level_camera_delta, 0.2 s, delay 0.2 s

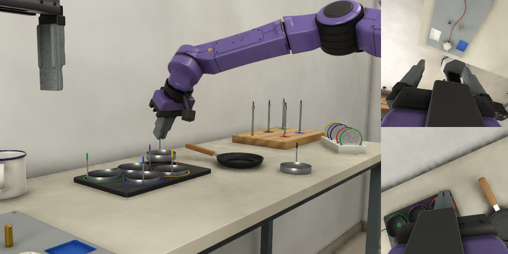R -76 166 1094, -34 82 46, 81 0 59, 2. L -188 16 459, 0 100 0, 50 0 87, 94. Camera 250, 0 14 99, 100 -1 0

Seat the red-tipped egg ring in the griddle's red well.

R500504499500500500498 L500500500
